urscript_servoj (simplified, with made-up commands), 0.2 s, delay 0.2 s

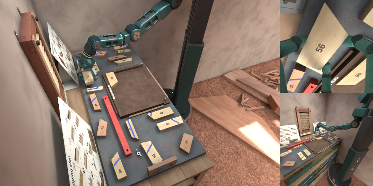R joints -40 59 42 -9 -63 -166, 587 397 86, 0 0 -100, -89 -45 0, 69, tips 0 -47 152, 35 20 152, -35 20 151. Torso joints 678. Base. Camera 199 1278 872, 5 -69 -72, -100 -7 1
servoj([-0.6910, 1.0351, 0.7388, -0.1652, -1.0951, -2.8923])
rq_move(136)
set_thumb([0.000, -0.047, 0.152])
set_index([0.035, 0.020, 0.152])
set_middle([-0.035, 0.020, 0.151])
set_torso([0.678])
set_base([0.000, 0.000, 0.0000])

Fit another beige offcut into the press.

servoj([-0.8884, 1.0280, 0.8338, -0.2859, -1.2254, -2.7112])
rq_move(161)
set_thumb([0.000, -0.035, 0.150])
set_index([0.030, 0.012, 0.151])
set_middle([-0.030, 0.012, 0.150])
set_base([0.000, 0.000, 0.0006])
